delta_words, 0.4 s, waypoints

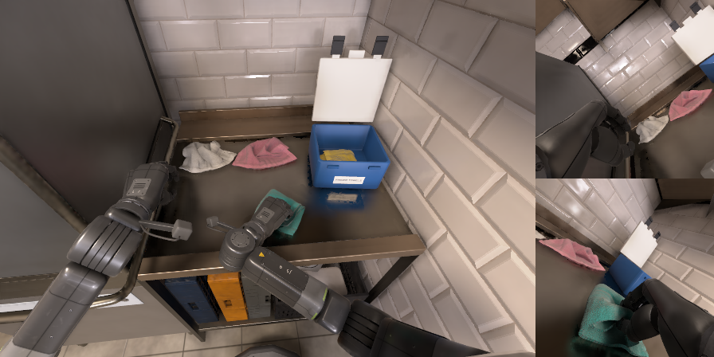R 26 580 417, 30 83 47, 45 -56 69, 7, tips 14 34 124, 22 56 127, 3 56 127, -13 55 122, -28 56 110. L -223 404 371, -1 79 62, 1 62 -79, 18, tips 15 -30 124, 21 -63 125, 4 -64 125, -12 -64 122, -28 -66 109. Base. Head -6 46. Camera 1476, 0 72 70, 100 0 0

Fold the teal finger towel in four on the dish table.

R right 0 open 20t502492500i499512498m502511498r500512499l501513499 L right 1 close 1t500500500i500500500m500500500r500500500l500500500 E505500
